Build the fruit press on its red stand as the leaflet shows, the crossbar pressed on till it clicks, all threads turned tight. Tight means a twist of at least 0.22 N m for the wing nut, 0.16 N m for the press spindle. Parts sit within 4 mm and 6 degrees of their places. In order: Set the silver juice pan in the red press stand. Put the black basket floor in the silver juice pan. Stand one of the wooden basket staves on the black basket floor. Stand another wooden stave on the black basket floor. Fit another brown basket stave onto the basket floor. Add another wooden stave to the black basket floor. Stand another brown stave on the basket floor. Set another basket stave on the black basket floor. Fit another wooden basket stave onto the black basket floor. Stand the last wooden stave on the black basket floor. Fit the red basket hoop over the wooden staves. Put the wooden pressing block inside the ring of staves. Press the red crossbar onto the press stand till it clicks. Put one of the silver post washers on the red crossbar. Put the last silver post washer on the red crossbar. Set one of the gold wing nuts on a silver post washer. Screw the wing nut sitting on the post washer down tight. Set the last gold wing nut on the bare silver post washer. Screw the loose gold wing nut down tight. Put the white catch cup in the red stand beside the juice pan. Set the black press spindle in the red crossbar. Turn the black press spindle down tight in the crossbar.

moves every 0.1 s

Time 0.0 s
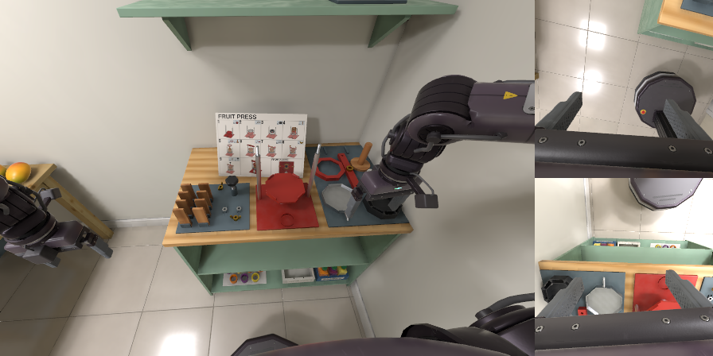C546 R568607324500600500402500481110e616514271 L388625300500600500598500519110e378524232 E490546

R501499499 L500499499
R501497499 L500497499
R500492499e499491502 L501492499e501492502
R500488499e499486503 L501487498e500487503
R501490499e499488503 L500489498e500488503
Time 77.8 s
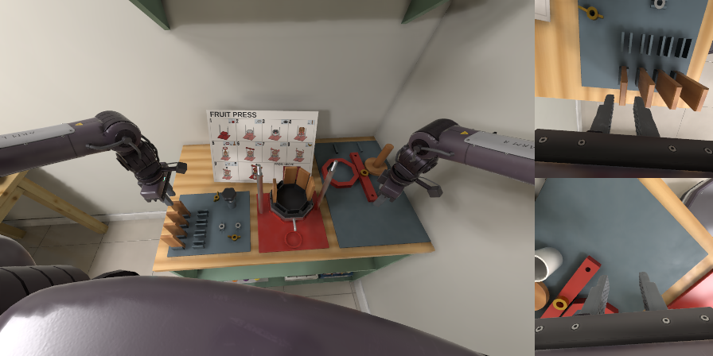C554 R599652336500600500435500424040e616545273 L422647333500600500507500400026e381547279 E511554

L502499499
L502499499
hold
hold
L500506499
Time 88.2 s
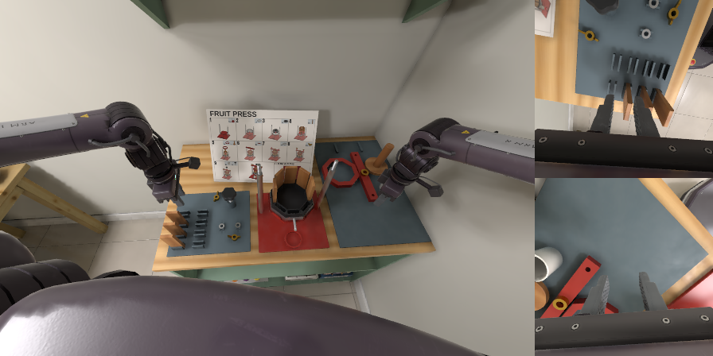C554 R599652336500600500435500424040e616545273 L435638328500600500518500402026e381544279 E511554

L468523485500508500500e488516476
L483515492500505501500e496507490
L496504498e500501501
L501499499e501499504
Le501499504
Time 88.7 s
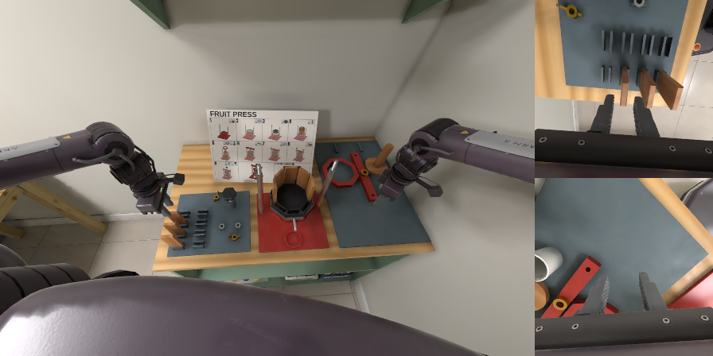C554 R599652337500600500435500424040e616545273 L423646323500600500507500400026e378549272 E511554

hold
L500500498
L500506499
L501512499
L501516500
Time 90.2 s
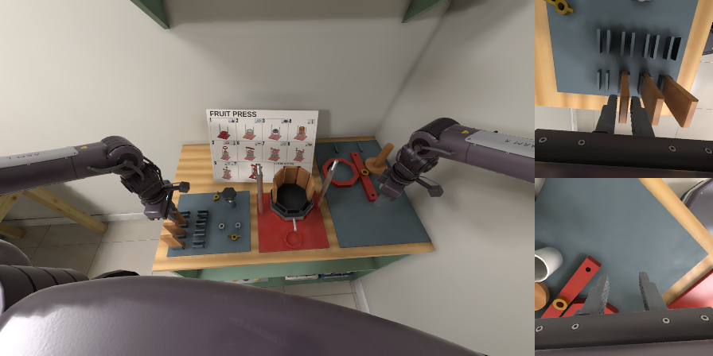C554 R599652336500600500435500424040e616545273 L423656323500600500507500400011e379550276 E511554

hold
hold
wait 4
L502499499
hold
hold
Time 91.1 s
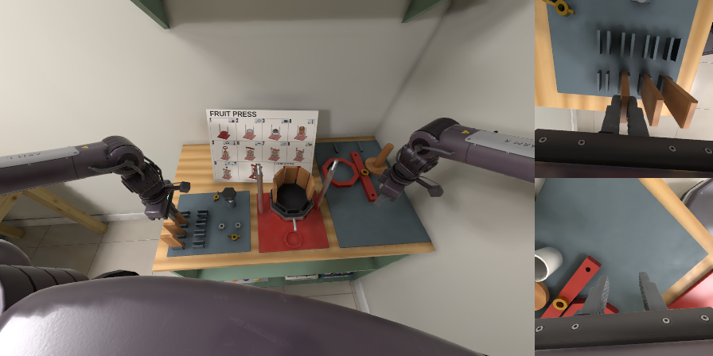C554 R599652336500600500435500424040e616545273 L424656323500600500507500400009e379550276 E511554

hold
L501483498
L505468497500499500500
L522467493500495500500
L542472489500492500500
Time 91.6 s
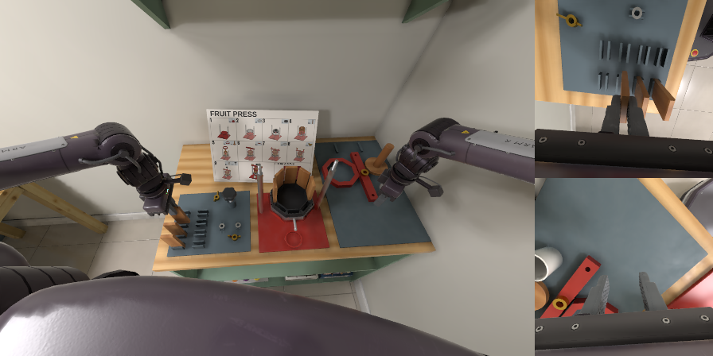C554 R599652337500600500435500424040e617545274 L431645321500600500512500401009e379549274 E511554

L553478487500490500500
L556484486499490500500
L556488486499490500500
L556488485500490500500
L557488484500490499500e541486545
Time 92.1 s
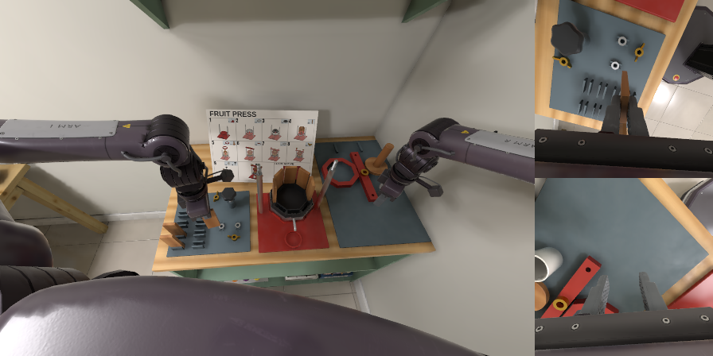C554 R599652336500600500435500424040e616545273 L461636314500600500530500405009e391545295 E511554

L556488485500490499500e549480543
L556488486500490500500e556480540
L556488486500490500500e560480533
L557488486500490499500e561480525
L556488486500490499500e561481518
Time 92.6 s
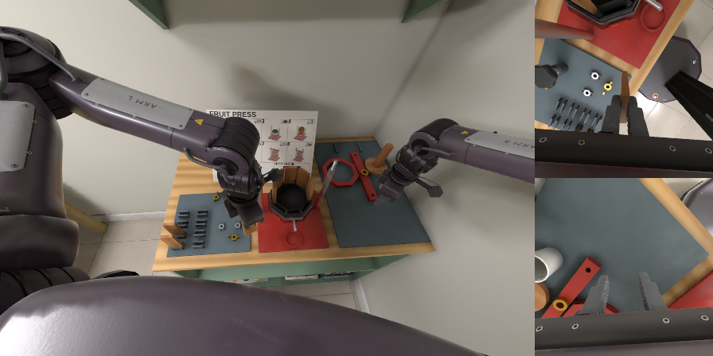C554 R599652336500600500435500424040e616545273 L492631307500600500547500412009e422534315 E511554

L556489488500490500500e562486513
L556490492500490500500e557495509
L556491500500490499500e553501504
L556493507500490499500e550502500
L553496516500490499500
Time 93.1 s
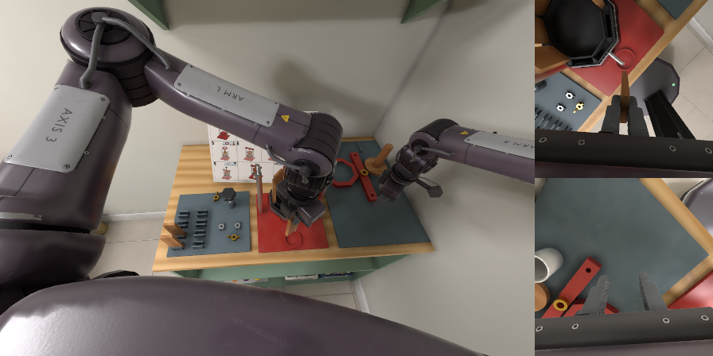C554 R599652336500600500435500424040e615545273 L523626307499600500564500423009e453531319 E511554

L550497525500490499500
L541498535501491499500
L528499541501491500500
L507499535501493500500
L490499525501496499500e495498501
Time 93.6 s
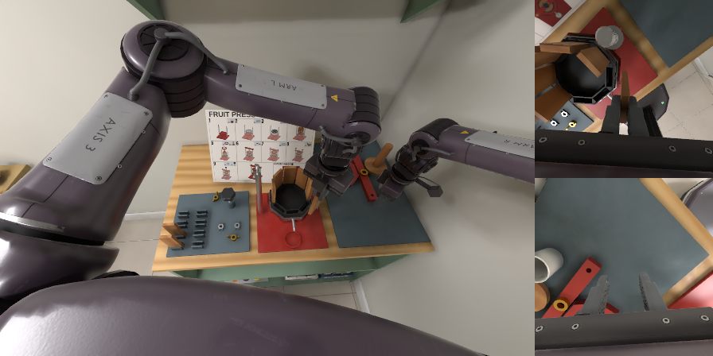C554 R598652336500600500435500424040e615545273 L538626325499600500575500434009e469533317 E511554

L484499516
L486499509
L492499504500500500500
hold
hold
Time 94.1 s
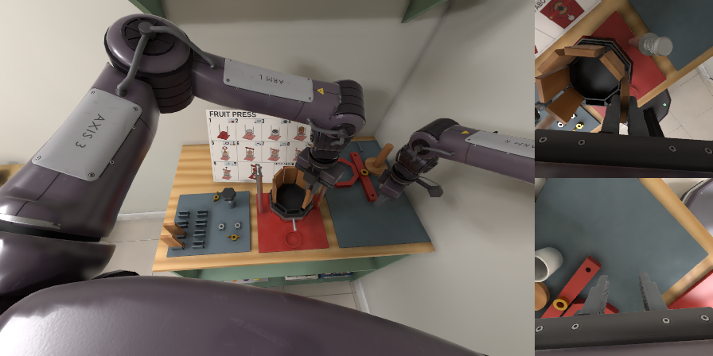C554 R599652336500600500435500424040e616545273 L535626329500600500575500434009e465532318 E511554

hold
hold
hold
L497500499
L497500499
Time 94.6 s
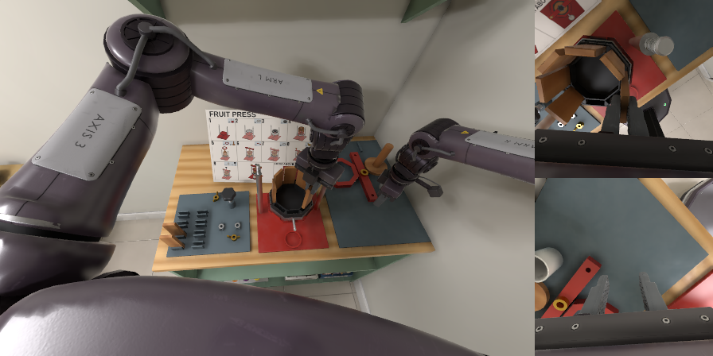C554 R599652336500600500435500424040e615545273 L534626329500600500575500434009e465532318 E511554

L497499499
L498499499
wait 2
L499500498
L499502498499500501500
L498505499
